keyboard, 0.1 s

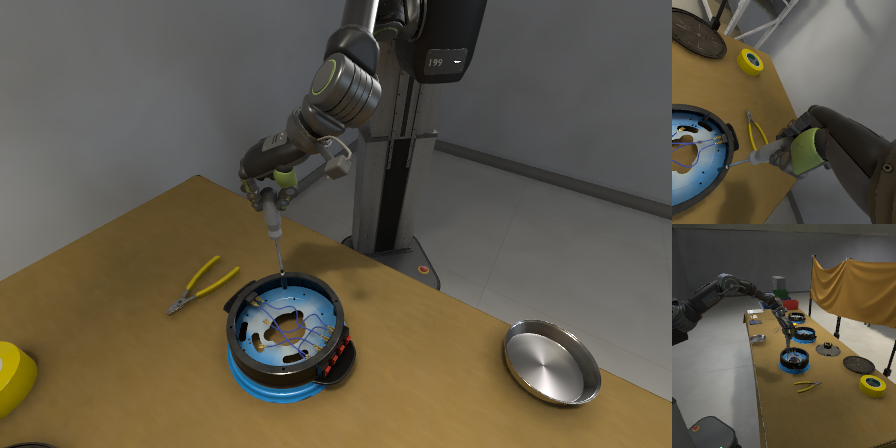R -101 319 416, -3 99 14, -100 -4 7, 18, tips 18 32 113, 25 65 113, 9 66 114, -12 41 61, -26 46 51. Camera 579, 1 66 75, 100 -2 0

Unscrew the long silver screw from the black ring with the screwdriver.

> s1 q11 x15
